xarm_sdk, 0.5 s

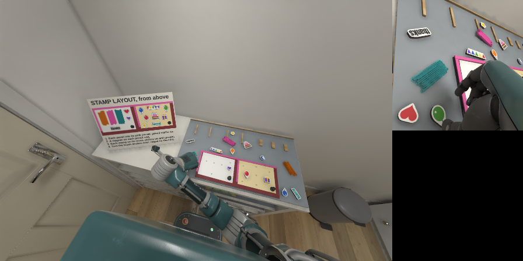R 350 118 59, 0 -1 -100, 84 -54 0, 25, tips 15 19 124, 15 74 125, 6 44 74, -10 40 66, -22 39 60. Base. Head 14 54. Camera 123 18 697, 57 14 -81, 24 -97 0
arm.set_servo_cartesian([349.7, 118.0, 59.0, 179.9, 0.4, 57.1])
arm.set_gripper_position(218)
arm.move_thumb(15.2, 19.3, 124.5)
arm.move_index(15.1, 74.2, 125.3)
arm.move_middle(6.2, 43.7, 74.4)
arm.move_ring(-10.0, 40.1, 66.1)
arm.move_little(-21.6, 38.8, 59.8)
base.move(0.0, 0.0, 0.0)
head.move(14.1, 54.0)

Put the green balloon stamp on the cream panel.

arm.set_servo_cartesian([346.9, 126.8, 49.2, 180.2, 0.1, 58.0])
arm.set_gripper_position(221)
arm.move_thumb(15.3, 18.9, 124.5)
arm.move_index(15.0, 74.1, 125.3)
arm.move_middle(6.1, 43.8, 74.7)
arm.move_ring(-10.0, 40.0, 66.1)
arm.move_little(-21.0, 38.9, 59.3)
